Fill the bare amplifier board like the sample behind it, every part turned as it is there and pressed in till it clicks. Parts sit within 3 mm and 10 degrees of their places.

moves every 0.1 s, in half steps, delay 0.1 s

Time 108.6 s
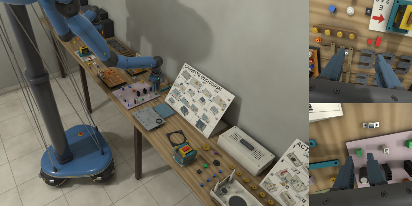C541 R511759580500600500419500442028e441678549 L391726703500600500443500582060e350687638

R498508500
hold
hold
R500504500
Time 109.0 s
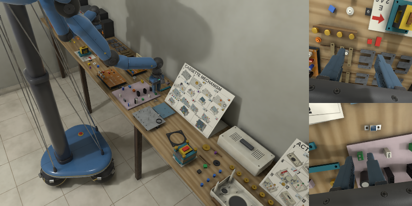C541 R511761580500600500419500441028e441678549 L391726703500600500443500582060e350687638

R500510502
R500520502
R500528500
R500524500
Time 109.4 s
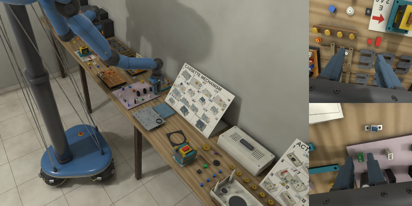C541 R511764580500600500419500441028e442677550 L391726703500600500443500582060e350687638

R500514500
hold
hold
R500500498500500500472
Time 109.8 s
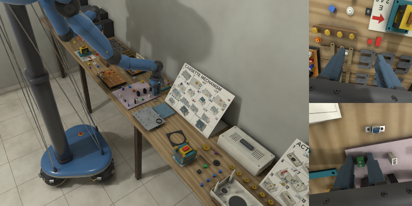C541 R511767580500600500419500441028e444676550 L391726703500600500443500582060e350687638

hold
R500498500
hold
hold
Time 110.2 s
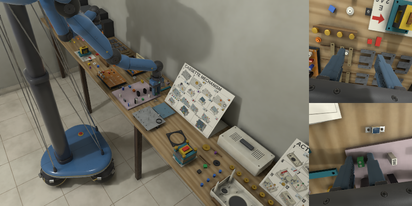C541 R511767580500600500419500441021e444676550 L391726703500600500443500582060e350687638

hold
hold
hold
R500490500
R500478500
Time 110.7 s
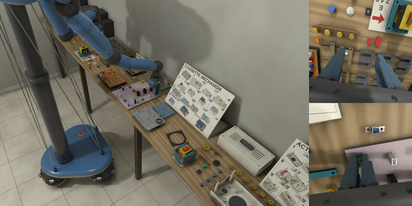C541 R511767580500600500419500441011e444676550 L391726703500600500443500582060e350687638

R500458500
R496444500
R486454504
R472472509
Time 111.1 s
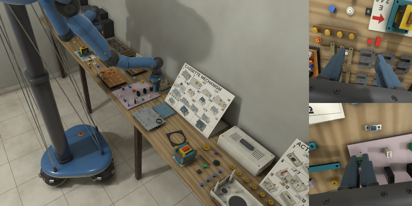C541 R511759580500600500419500441011e440679549 L391726703500600500443500582060e350687638

R441486522
R409496534
R391500539
R385500539
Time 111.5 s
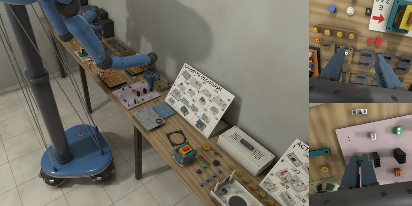C541 R498755585501600500419500441011e428684547 L391726703500600500443500582060e350687638

R383500541
R385502541
R385502541
R385502541
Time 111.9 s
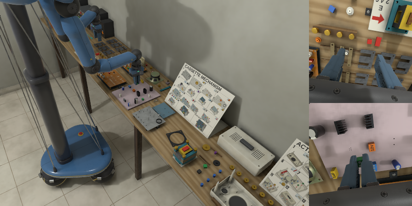C541 R473755594501600500419501441011e412689542 L391726703500600500443500582060e350687638

R385502543
R385500543
R383500543
R385500543
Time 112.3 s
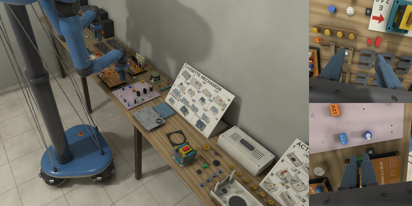C541 R444755604501600500419501441011e402690535 L391726703500600500443500582060e350687638

R391502539
R401502537
R429506528
R460512517
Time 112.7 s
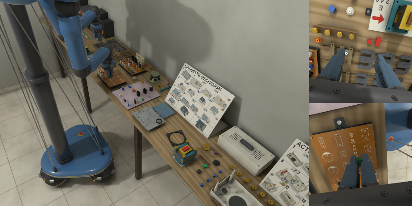C541 R423755612501600500419501441011e401690535 L391726703500600500443500582060e350687638

R484522508
R496528502
R500524500
R500514500
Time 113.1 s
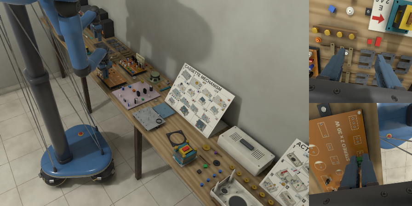C541 R418760614500600500419500442011e401690536 L391726703500600500443500582060e350687638

R500506500
hold
hold
R500500500
hold
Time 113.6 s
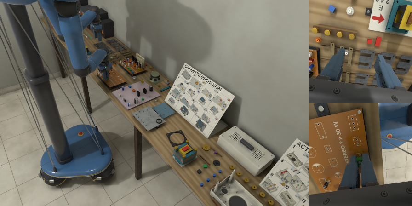C541 R418761614500600500419500441011e401690537 L391726703500600500443500582060e350687638

R500502500
R500506500
R500508500
R500508500
R500508500
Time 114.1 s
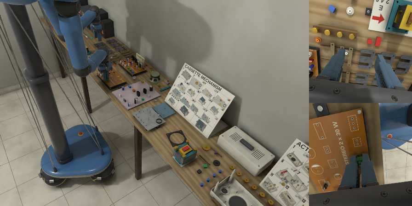C541 R418763614500600500419500441011e401690537 L391726703500600500443500582060e350687638

R500508500
R500508500
R500508500
R500510500
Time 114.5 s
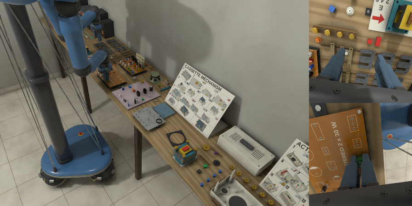C541 R418764614500600500419500441011e401690537 L391726703500600500443500582060e350687638

R500514498
R500514500
hold
hold
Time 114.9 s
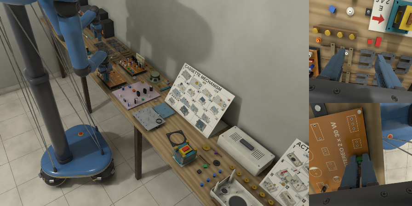C541 R418765614500600500419500442011e401690537 L391726702500600500443500582060e350687638

R500508500
R500502500500500500510
R500500500500500500508
hold
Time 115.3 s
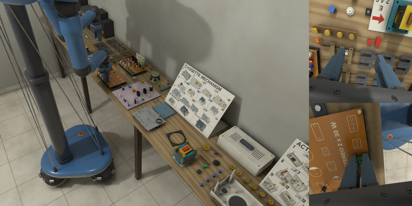C541 R418765614500600500419500441011e401690537 L391726703500600500443500582060e350688638

hold
hold
hold
R500498500
R500494500
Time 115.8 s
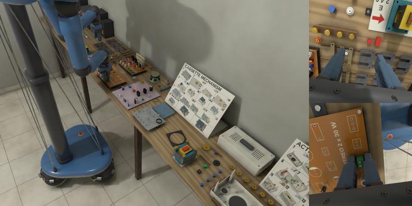C541 R418765614500600500419500441019e401690537 L391726703500600500443500582060e350687638

R500486500 L500500500
R498474498
R500468496
R510472492
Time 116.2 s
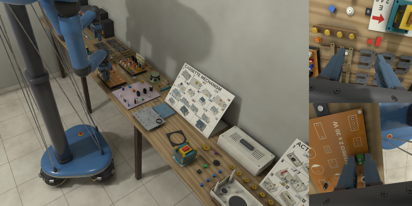C541 R418760614500600500419500441019e401690536 L391726703500600500443500582060e350687638

R524482485500500500509
R553492463
R580498444
R594500432
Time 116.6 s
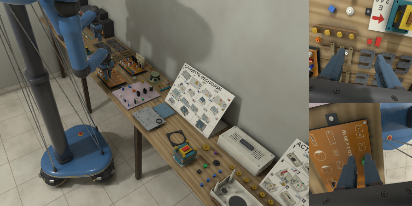C541 R426757608500600500419500441021e400690532 L391726703500600500443500582060e350687638

R600500429
R600502427
R602500429
R602500429
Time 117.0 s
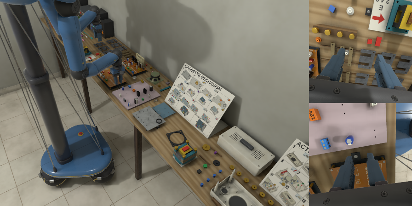C541 R448757592499600501419500441028e399690530 L391726703500600500443500582060e350687638

R604500429
R604500429
R602500429
R598500431
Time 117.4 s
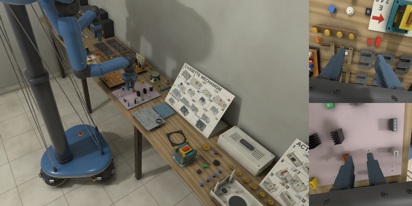C541 R471757576500600501419500441028e405690534 L391726703500600500443500582060e350687638

R590500436
R565506456
R537512475
R514516490
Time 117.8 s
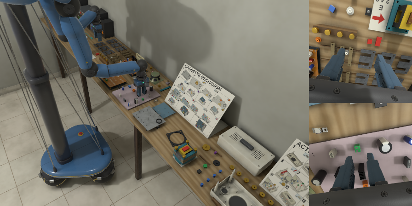C541 R486758565500600501419500442028e412689536 L391726703500600500443500582060e350687638

R504516498
R500508500
R500502500500502500500
R500500500
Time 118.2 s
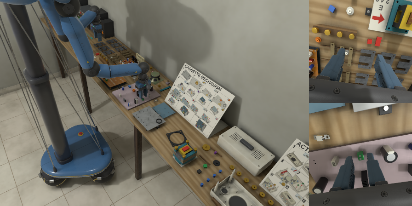C541 R488761564500600500419500441028e414689536 L391726703500600500443500582060e350687638

R500500500500500500500
hold
R500504500
R500510500
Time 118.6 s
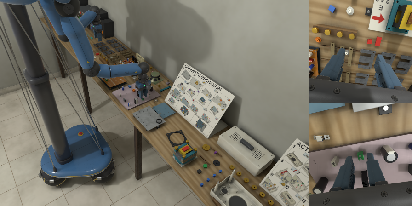C541 R488761564500600500419500442028e414689536 L391726703500600500443500582060e350687638

R500520500
R500526500
R500522500
R500514500
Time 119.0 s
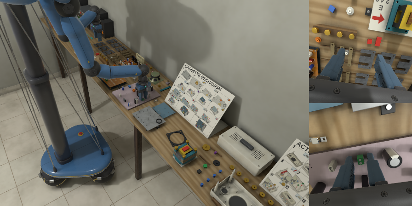C541 R488766564500600500419500442028e415689536 L391726703500600500443500582060e350687638

hold
hold
R498500500500500500472
hold
hold
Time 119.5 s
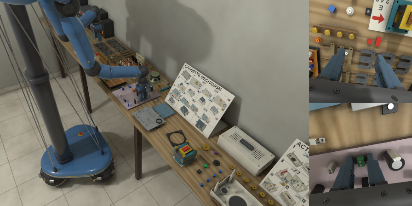C541 R488767564500600500419500442028e416688537 L391726703500600500443500582060e350687638

hold
hold
hold
hold
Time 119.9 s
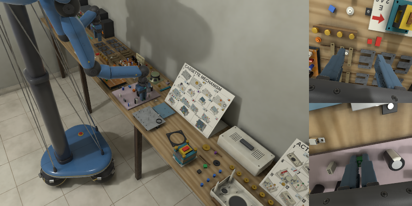C541 R488767564500600500419500442011e415688537 L391726703500600500443500582060e350687638

hold
R500490498
R500478498
R500458500
R498444502
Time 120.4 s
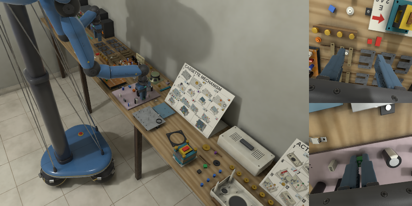C541 R488764564500600500419500442011e415689536 L391726703500600500443500582060e350687638

R492454506
R478472513
R451486533
R427496550
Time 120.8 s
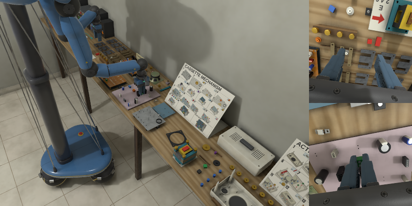C541 R484755566500600500419500442011e412689536 L391726703500600500443500582060e350687638

R412500558
R406500560
R404500561
R406500562
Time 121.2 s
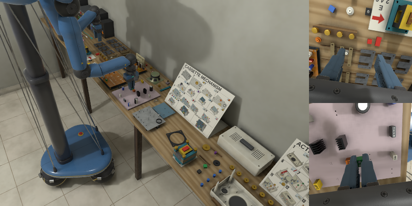C541 R462755581501600499419500442011e400690531 L391726703500600500443500582060e350687638

R406502564
R406502564
R406500564
R406500562
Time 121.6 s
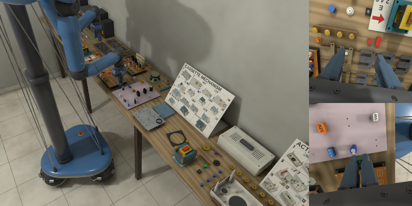C541 R444755593501600500419500442011e398690528 L391726703500600500443500582060e350687638

R408500560
R416500556
R443504540
R469512523
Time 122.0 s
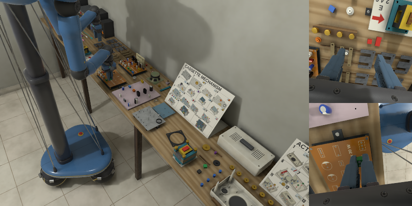C541 R425755605501600500419500442011e399690529 L391726703500600500443500582060e350687638

R488522510
R496528502
R500524500
R500514500
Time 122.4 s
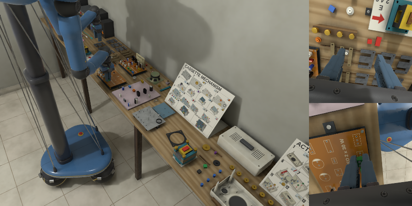C541 R422761607500600500419500442011e400690531 L391726703500600500443500582060e350687638

R500506500
hold
hold
hold
R500504500
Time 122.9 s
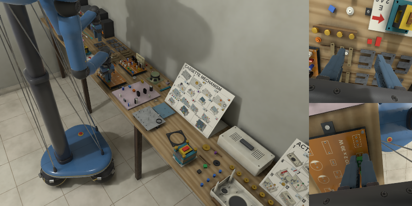C541 R422761607500600500419500442011e400690531 L391726703500600500443500582060e350687638

R500508500
R500508500
R500508500
R500508500
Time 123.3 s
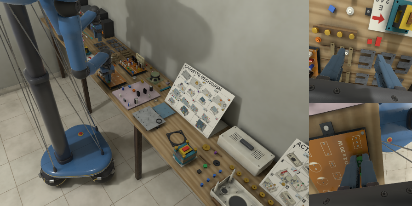C541 R422763607500600500419500442011e400690532 L391726703500600500443500582060e350687638

R500508500
R500508500
R500510500
R500512500
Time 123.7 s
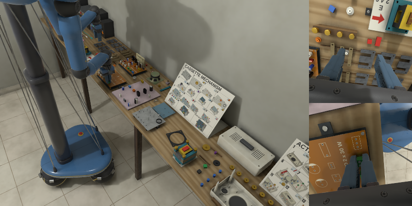C541 R422765607500600500419500442011e400690532 L391726703500600500443500582060e350687638

R500516498
hold
hold
R500508498
R500502498500500500510
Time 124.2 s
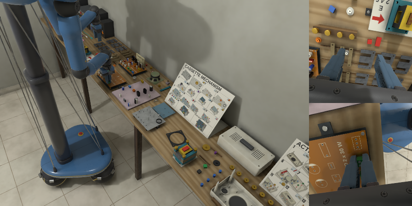C541 R423765607500600500419500442011e400690532 L391726703500600500443500582060e350687638

R500500498500500500508
hold
hold
R500498500
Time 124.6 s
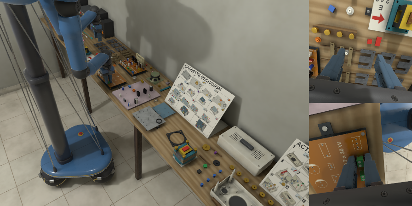C541 R423765607500600500419500442019e400690532 L391726703500600500443500582060e350688638

R500488500
R502480500
R510478498
R526480495500500500509
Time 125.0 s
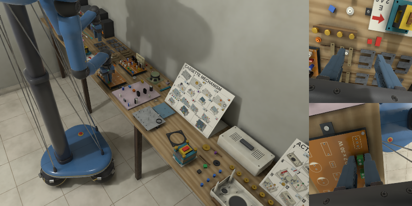C541 R423762607500600500419500442019e400690531 L391726703500600500443500582060e350687638

R556488487
R587496482
R603498481
R609500481
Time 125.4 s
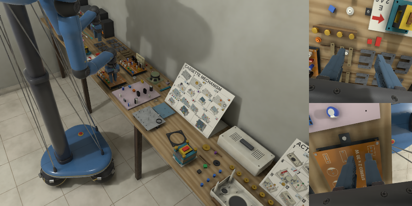C541 R435760604500600500419500442028e400690533 L391726703500600500443500582060e350687638

R607500479
R597500481
R568502488
R538504493
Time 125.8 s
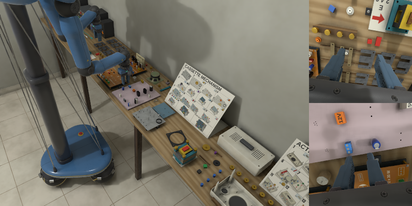C541 R458760600499600501419500442028e407689539 L391726703500600500443500582060e350687638

R516504496
R504504500
hold
hold
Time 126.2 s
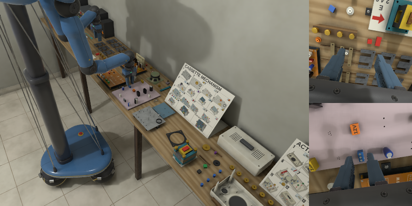C541 R463761599500600500419500442028e409689541 L391726703500600500443500582060e350687638

hold
R500504500
R500510500
R500520500
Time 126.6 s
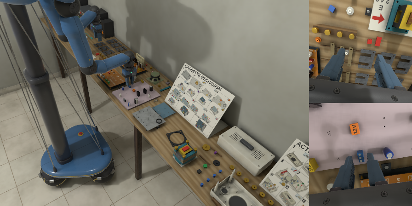C541 R463762599500600500419500442028e409689541 L391726703500600500443500582060e350687638

R500528500
R498524498
R498514498
R500506500
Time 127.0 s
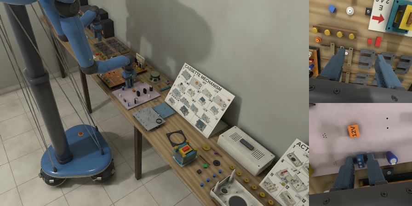C541 R463767599500600500419500442028e410689542 L391726703500600500443500582060e350687638

hold
hold
R500498500500500500472
hold
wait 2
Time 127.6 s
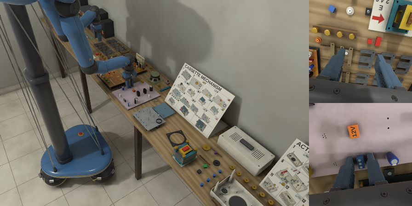C541 R463767599500600500419500442022e410689542 L391726703500600500443500582060e350687638

hold
hold
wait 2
R500492500
R500482500
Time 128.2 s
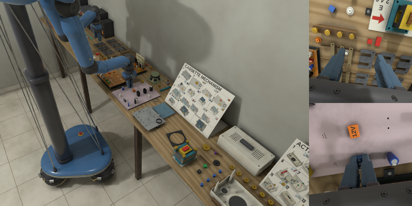C541 R463767599500600500419500442011e410689542 L391726703500600500443500582060e350687638

R498468500
R498456500
R490462500
R478476499
